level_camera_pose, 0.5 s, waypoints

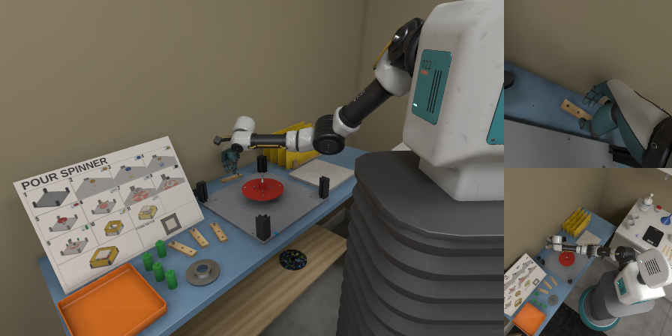R -115 523 1079, 0 100 -2, -55 2 84, 29, tips 15 25 124, 23 69 126, 6 69 125, -10 40 66, -22 39 60. Base. Camera 573, -2 44 90, 100 5 0
R471631520500600498445502584029t500500500i500500500m500500500r500500500l500500500 B500500500

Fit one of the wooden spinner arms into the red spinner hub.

R471640521500600499447501585029r500500499
